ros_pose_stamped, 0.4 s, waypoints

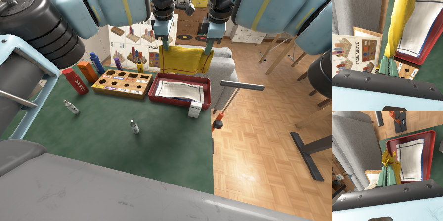R 702 -52 207, 32 0 -95, -95 0 -32, 2. L 703 124 205, 32 0 -95, -95 2 -32, 2. Base. Head 12 52. Camera 197 16 416, 60 13 -79, 21 -98 0
right_pose: {position: {x: 0.7019, y: -0.0522, z: 0.2070}, orientation: {x: -0.699, y: 0.697, z: -0.114, w: 0.112}}
right_gripper: {position: 0.0022}
left_pose: {position: {x: 0.7030, y: 0.1237, z: 0.2051}, orientation: {x: -0.693, y: 0.703, z: -0.112, w: 0.117}}
left_gripper: {position: 0.0022}
base: {forward: 0.0000, left: 0.0000, turn_left: 0.000}
head: {pan: 0.211, tilt: 0.909}

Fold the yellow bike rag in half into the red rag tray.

right_pose: {position: {x: 0.7151, y: -0.0519, z: 0.1788}, orientation: {x: -0.701, y: 0.698, z: -0.105, w: 0.100}}
right_gripper: {position: 0.0000}
left_pose: {position: {x: 0.7165, y: 0.1232, z: 0.1776}, orientation: {x: -0.695, y: 0.704, z: -0.103, w: 0.107}}
left_gripper: {position: 0.0000}
base: {forward: -0.0001, left: 0.0002, turn_left: 0.000}
